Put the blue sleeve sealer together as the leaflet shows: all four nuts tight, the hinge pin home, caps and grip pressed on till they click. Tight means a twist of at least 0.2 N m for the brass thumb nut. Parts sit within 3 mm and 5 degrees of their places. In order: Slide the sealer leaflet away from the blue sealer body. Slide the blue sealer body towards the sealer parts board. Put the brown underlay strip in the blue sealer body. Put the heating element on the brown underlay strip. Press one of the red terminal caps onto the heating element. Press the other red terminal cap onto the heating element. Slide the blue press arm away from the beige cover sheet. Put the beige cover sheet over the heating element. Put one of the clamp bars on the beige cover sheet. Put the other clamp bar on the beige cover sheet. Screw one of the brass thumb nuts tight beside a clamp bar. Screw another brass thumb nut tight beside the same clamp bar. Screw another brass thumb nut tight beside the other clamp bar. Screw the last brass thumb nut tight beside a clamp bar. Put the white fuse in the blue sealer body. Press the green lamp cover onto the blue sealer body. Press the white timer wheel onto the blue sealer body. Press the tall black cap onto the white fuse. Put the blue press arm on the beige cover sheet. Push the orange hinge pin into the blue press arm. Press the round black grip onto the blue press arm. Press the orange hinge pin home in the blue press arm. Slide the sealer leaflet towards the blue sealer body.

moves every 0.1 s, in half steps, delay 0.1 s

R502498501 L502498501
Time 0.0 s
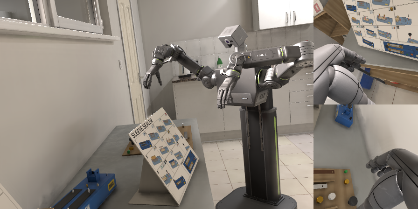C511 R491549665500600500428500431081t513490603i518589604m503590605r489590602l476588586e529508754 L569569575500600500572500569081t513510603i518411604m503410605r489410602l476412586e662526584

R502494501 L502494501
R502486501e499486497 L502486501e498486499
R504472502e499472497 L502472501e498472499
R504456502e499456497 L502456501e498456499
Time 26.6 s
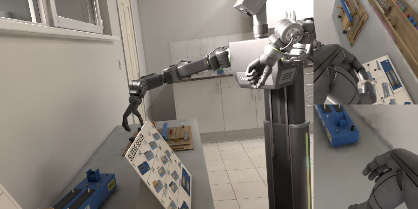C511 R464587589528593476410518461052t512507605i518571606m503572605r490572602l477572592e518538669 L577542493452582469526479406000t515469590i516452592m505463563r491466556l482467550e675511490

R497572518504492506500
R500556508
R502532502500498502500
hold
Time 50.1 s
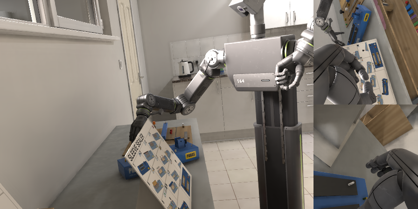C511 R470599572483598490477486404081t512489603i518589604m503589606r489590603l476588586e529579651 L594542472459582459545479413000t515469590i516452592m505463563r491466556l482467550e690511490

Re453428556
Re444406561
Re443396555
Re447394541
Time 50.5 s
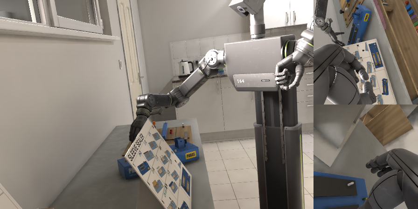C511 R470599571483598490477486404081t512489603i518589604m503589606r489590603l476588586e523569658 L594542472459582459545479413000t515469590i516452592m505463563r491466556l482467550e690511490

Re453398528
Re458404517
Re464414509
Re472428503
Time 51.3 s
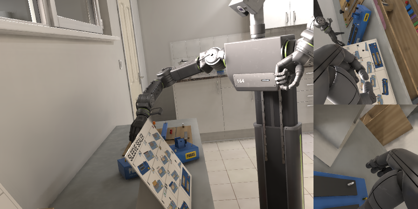C511 R470599571483598490477486404081t512489603i518589604m503589606r489590603l476588586e510540664 L594542472459582459545479413000t515469590i516452592m505463563r491466556l482467550e690510490

hold
hold
hold
R499502498504498499500
R496504493509496496500
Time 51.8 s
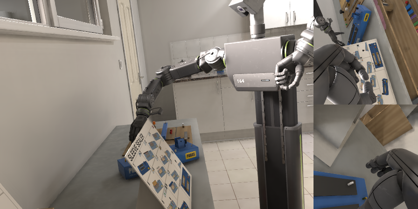C511 R470599572483598490477486404081t512489603i518589604m503589606r489590603l476588586e509537664 L594542472459582459545479413000t515469590i516452592m505463563r491466556l482467550e690511490

R489508487516492494500
R483510479523488492500
R478512473530484488500
R478514469535480487500
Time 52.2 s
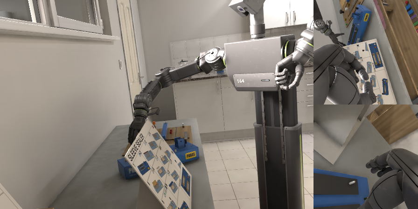C511 R468600570486599497481495402081t512489603i518589604m503589606r489590603l476588586e507540659 L594542472459582459545479413000t515469590i516452592m505463563r491466556l482467550e690511490

R476514468537478485500
R476516468537478485500
R477514471535482487500
R481512472530484488500
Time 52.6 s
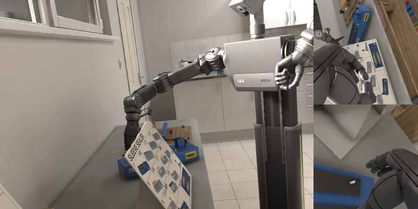C511 R464603565494598517494517402081t512489603i518589604m503589606r489590603l476588586e503545643 L594542472460582459545479413000t515469590i516452592m505463563r491466556l482467550e690511490

R485508479523488492500
R492506485518490495500
R495502495
hold
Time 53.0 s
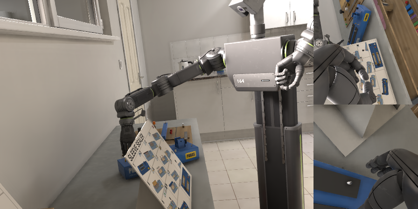C511 R461605561499595532504532405081t512489603i518589604m503589606r489590603l476588586e502547628 L594542472459582459545479413000t515469590i516452592m505463563r491466556l482467550e690511490

hold
hold
hold
R502510499
R504524495
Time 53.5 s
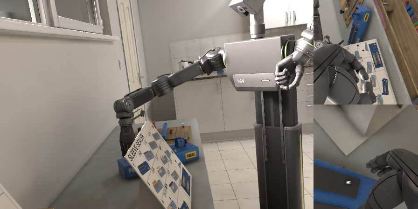C511 R460605561498594534505534406081t512489603i518589604m503589606r489590603l476588586e502547626 L594542472459582459545479413000t515469590i516452592m505463563r491466556l482467550e690511490

R507540491
R507550491
R505550495
R502540501
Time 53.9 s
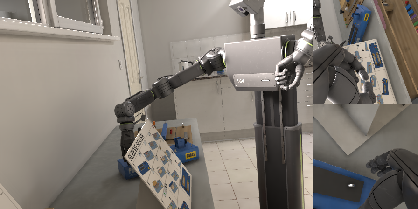C511 R461611559499594534505534406081t512489603i518589604m503589606r489590603l476588586e503549624 L594542472459582459545479413000t515469590i516452592m505463563r491466556l482467550e690511490

R497524510500502500500
R490510520500506500500e499496504
R484502535500510500500
R480498548499514502500
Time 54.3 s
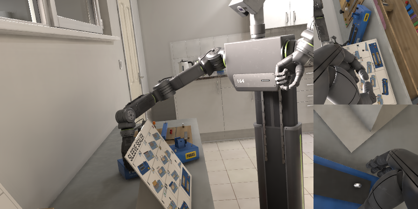C511 R461617560499594535504535406081t512489603i518589604m503589606r489590603l476588586e504551622 L594542472459582459545479413000t515469590i516452592m505463563r491466556l482467550e690511490

R475498559499520502500
R471500573500526500500r498493502l498497502
R470502579500528500500m499494501l499497502
R473502582502530501500m498492501r498488504
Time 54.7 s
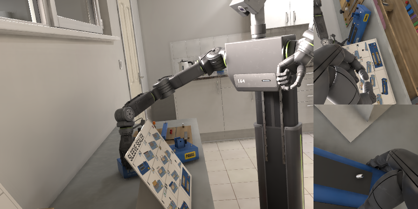C511 R457617567502594534495534406081t512489603i518591604m505595604r491598599l477589585e503550629 L595542471459582460545479413000t515469590i516452592m505463563r491466556l482467550e690511490

R479502581502530501500i500497501m498491501r498486504
R484502581502530499500m498490501r498484505l500497502
R486502579502530499500i499496501m499489502r498483505l500498501
R489502576502528499500m499489502r498482505
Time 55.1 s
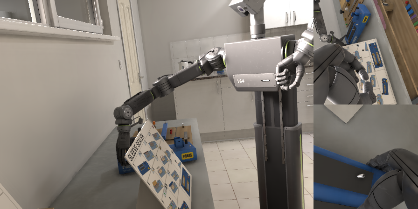C511 R454617579507594532480533408081t513489603i518590604m503594604r490598599l476588586e503548638 L594542471459582459545479413000t515469590i516452592m505463563r491466556l482467550e690511490

R492502566504524499500m500488502r499481505
R495502555504518499500r499480505
R499502539502512499500m500488502r500480505
R501502525502508499500i500501500r500480504
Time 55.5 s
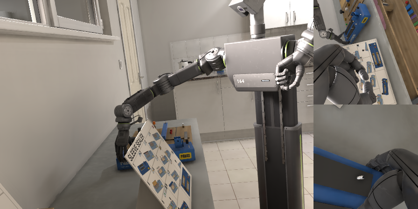C511 R452616588511594531468533411081t513489603i517588604m503591604r489595600l476585588e504547645 L594542471459582459545479413000t515469590i516452592m505463563r491466556l482467550e690511490

Rm500490502r500480504l501502499
Rr500480504
Rl501503498
Rr501480503l500504497
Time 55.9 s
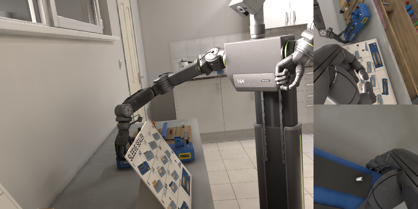C511 R451616590512594531466533412081t513489603i517589604m503589605r489592602l477585587e505546647 L594542471459582459545479413000t515469590i516452592m505463563r491466556l482467550e690511490

Rm500493501l500504497
Rm500494501
hold
Rm500496500l499504497
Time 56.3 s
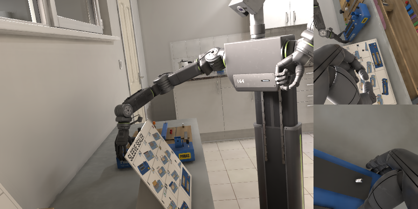C511 R451617590512594531466533412081t513489603i517589604m503586606r489589602l477586586e505546647 L594542471459582459545479413000t515469590i516452592m505463563r491466556l482467550e690511490

Rm500497500r501484503l498504497
Rm500498500
Rl499502499
R504498507m501499500l500501500
R503486497r501485503
R503470488m501500500l500499500
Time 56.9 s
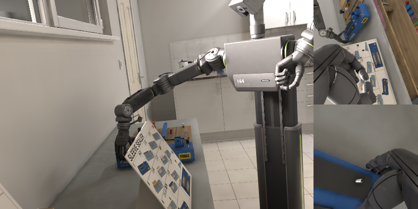C511 R451616590512594531466533412081t513489603i517589604m503587606r489589603l476589585e504546646 L594542472459582459545479413000t515469590i516452592m505463563r491466556l482467550e690511490

R503444488m500501500r501486502
R504428495m499503499r501490501
R502428501l500499501
R502444501m500502500r500510498
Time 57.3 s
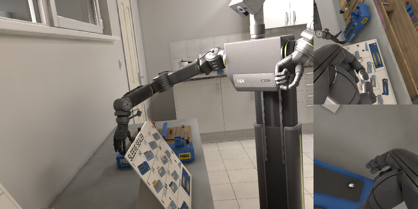C511 R452607588512594532465534413081t513489603i517589604m503588605r490575605l476588585e504544647 L594542472459582459545479413000t515469590i516452592m505463563r491466556l482467550e690511490

R500468500r499514498
Rm500501500r499513498l500501500
hold
hold
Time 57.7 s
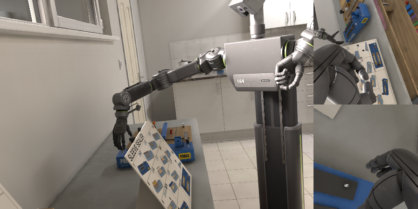C511 R452602588513594532465534413081t513489603i517589604m503589605r490589603l476588586e503541648 L594542472459582459545479413000t515469590i516452592m505463563r491466556l482467550e690511490

hold
Rm500498500
Ri499500500m500483499r499494501l500499501
Ri497500500m500463488r500465495l502481506
Ri496500499m501453469r501446473l505455497
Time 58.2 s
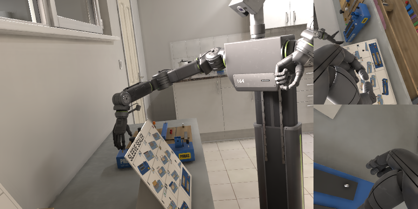C511 R452602588513594532465534413081t513489603i517589604m503580605r489586603l476586587e503542648 L594542472459582459545479413000t515469590i516452592m505463563r491466556l482467550e690511490

Rm502464463r502454456l506448473
Rm502483472r502477461l504465461
Rr500496479
Rm500498494r500500495l500500485
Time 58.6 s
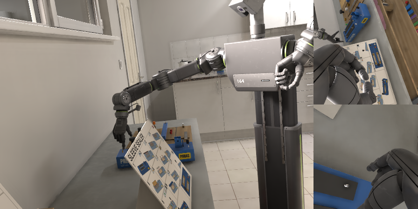C511 R452602588513594532465534413060t513489603i513586605m505537568r491533561l482531560e503542648 L594542472459582459545479413000t515469590i516452592m505463563r491466556l482467550e690511490

Rm500500496r500500498l500500496
Rr501500498l501500498 B497497501
Rl501500499 B489490505
Rr500500498 B479480511
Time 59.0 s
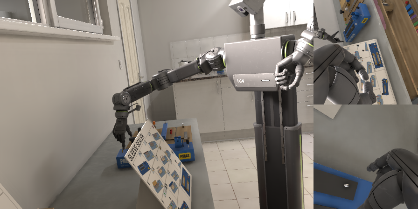C511 R452602588513594532466535413060t513489603i513586605m505537563r492533558l482532552e503542648 L594542472460582459545479413000t515469590i516452592m505463563r491466556l482467550e690511490

B469470516
Rl500500499 B461463520
Rr500500499 B456458523
Rl500501499 B454456524
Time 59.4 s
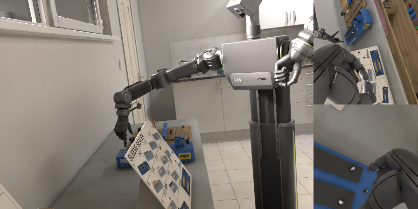C511 R452602599511594532470534411060t513489603i513586605m505537563r492533556l482532551e501541660 L601542490461582457549479416000t515469590i516452592m505463563r491466556l482467550e695511509

B455457523
B459461521
R501498498 B466467518
B475475513
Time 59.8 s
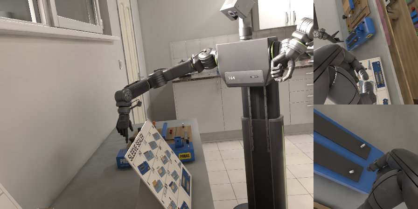C511 R452602613509594533476534409060t513489603i513586605m505537563r492533556l482533550e497542676 L607542514464582455555479419000t515469590i516452592m505463563r491466556l482467550e700511539

B485486507
hold
hold
hold
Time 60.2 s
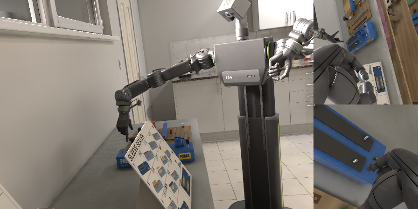C511 R452602617508594533477534409060t513489603i513586605m505537563r492533556l482533550e495542682 L608542521465582454556479420000t515469590i516452592m505463563r491466556l482467550e701511551

hold
hold
hold
hold
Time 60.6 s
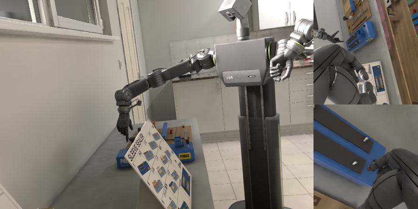C511 R452602617508594533477534409060t513489603i513586605m505537563r492533556l482533550e495541683 L609542520465582454556479420000t515469590i516452592m505463563r491466556l482467550e701511550

hold
hold
hold
hold
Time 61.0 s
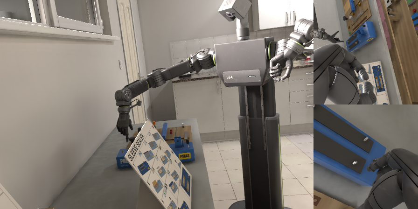C511 R452602616508594533477534409060t513489603i513586605m505537563r492533556l482533550e495541683 L609542520465582454556479420000t515469590i516452592m505463563r491466556l482467550e701511550

hold
R513504506496500498500t500505502i499495500
R527510507493498497500t500509500i499489492
R549520512488496493500t500511497i500489491
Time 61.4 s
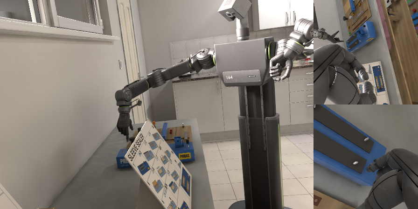C511 R453602617509594532477533409056t513491604i513582606m505537563r492533556l482533550e495541683 L609542520465582454556479420000t515469590i516452592m505463563r491466556l482467550e701511550

R566528518482494490500t500511493i500493488
R584538523478494486500i501494490
R597544527472492484500t501502495i501490494
R605546530470492483500i501489497
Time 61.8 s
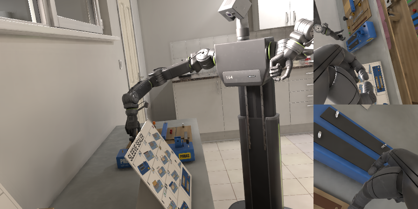C511 R464608619513596523482525405033t512507607i513569593m505537563r492533556l482533550e497541692 L609542520465582454556479420000t515469590i516452592m505463563r491466556l482467550e701511550

R605548530470492483500t499500488i500494499
R597544527472492484500t500508491i501496500
R586540524476492485500t500511493i500498500
R568530518481494488500t501510497
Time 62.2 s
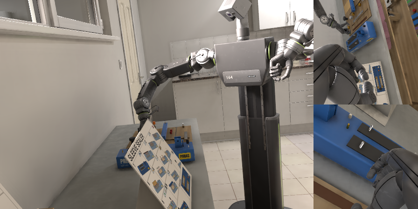C511 R482616623521597507489510401027t513510593i514561591m505537563r492533556l482533550e500538703 L609542520465582454556479420000t515469590i516452592m505463563r491466556l482467550e701511550

R548522514486496492500t500503499i500497499
R527512507t500506499i501491497m500500498r500501498l500500499
R514506504t500501500i500501500m500499500r500501500l500500501
R506502502499500497500t501502500i500502501l500500501
